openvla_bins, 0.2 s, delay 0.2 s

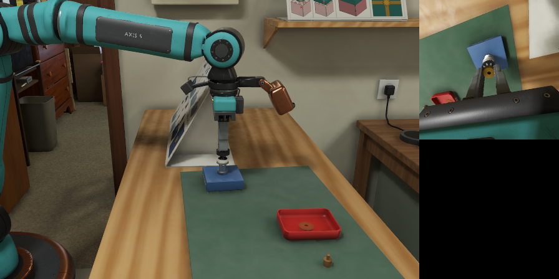R 32 9 937, 0 94 35, -3 -35 94, 20. Base. Camera 450, 0 -94 -35

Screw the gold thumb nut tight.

128 127 128 128 202 155 37 128 128 128
